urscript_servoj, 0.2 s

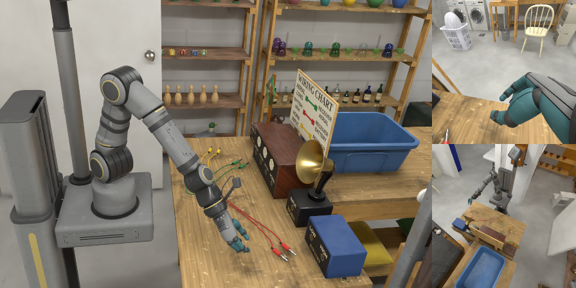R joints 50 7 13 131 86 -8 -9, 418 -269 135, 68 9 -73, -15 -96 -25, 13, tips 13 21 104, 13 57 105, 5 37 62. Torso joints 521. Base. Camera 167 -993 847, 18 86 -48, 98 -17 6
servoj([0.8682, 0.1213, 0.2224, 2.2896, 1.5007, -0.1482, -0.1614])
rq_move(214)
set_thumb([0.013, 0.021, 0.104])
set_index([0.013, 0.057, 0.105])
set_middle([0.005, 0.037, 0.062])
set_torso([0.521])
set_base([0.000, 0.000, 0.0000])

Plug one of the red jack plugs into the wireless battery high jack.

servoj([0.6868, 0.2680, 0.3315, 2.1805, 1.6541, -0.5920, -0.0185])
set_index([0.012, 0.057, 0.105])
set_base([0.000, 0.000, -0.0001])
